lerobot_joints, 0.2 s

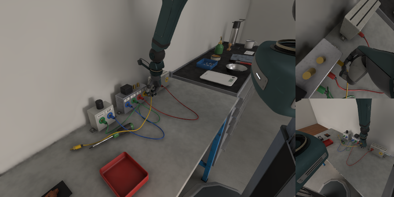R joints 21 66 94 17 88, 548 -150 46, 24 55 -80, -22 -77 -60, 0, tips 18 38 106, 18 57 109, 7 44 64. Torso joints 858. Base. Camera 248 515 504, 35 -76 -54, -91 -41 -2
{"j1.pos": 20.9, "j2.pos": 65.8, "j3.pos": 93.5, "j4.pos": 17.4, "j5.pos": 87.7, "grip.pos": 0, "thumb_x.pos": 17.5, "thumb_y.pos": 37.7, "thumb_z.pos": 106.2, "index_x.pos": 18.3, "index_y.pos": 56.9, "index_z.pos": 109.0, "middle_x.pos": 6.7, "middle_y.pos": 43.9, "middle_z.pos": 63.9, "t1.pos": 858.0, "forward.pos": 0.0, "left.pos": 0.0, "turn_left.pos": 0.0}

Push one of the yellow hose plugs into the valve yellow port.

{"j1.pos": 21.0, "j2.pos": 65.9, "j3.pos": 93.4, "j4.pos": 16.5, "j5.pos": 87.4, "grip.pos": 0, "thumb_x.pos": 21.7, "thumb_y.pos": 63.4, "thumb_z.pos": 84.8, "index_x.pos": 25.5, "index_y.pos": 29.2, "index_z.pos": 85.0, "middle_x.pos": 6.7, "middle_y.pos": 45.0, "middle_z.pos": 62.2, "t1.pos": 857.9, "forward.pos": 0.1, "left.pos": 0.0, "turn_left.pos": 0.0}
